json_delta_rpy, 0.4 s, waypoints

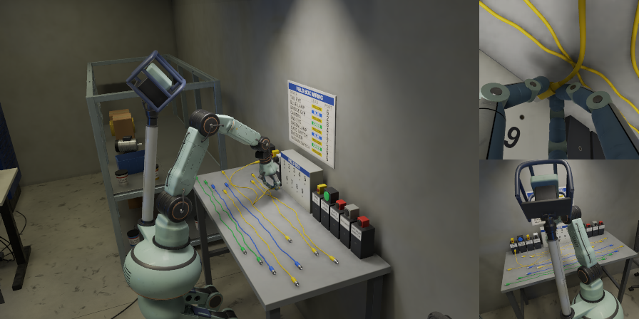R 505 68 53, 24 -4 -97, -9 99 -6, 5, tips 0 -21 145, 2 2 145, -8 1 147. Base. Camera -449 -1506 937, 41 84 -37, 88 -46 -7

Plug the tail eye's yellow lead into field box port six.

{"arm": {"position": {"x": 2.9, "y": -1.0, "z": -1.0}, "rotation": {"roll": 0.1, "pitch": -0.4, "yaw": -0.2}, "grip": 0.15, "thumb": {"thumb_x": 0.0, "thumb_y": 20.0, "thumb_z": -10.0}, "index": {"index_x": -24.0, "index_y": -16.0, "index_z": -22.0}, "middle": {"middle_x": 32.0, "middle_y": -15.0, "middle_z": -26.0}}, "base": {"forward": 0.0, "left": -0.1, "turn_left": 0.0}}
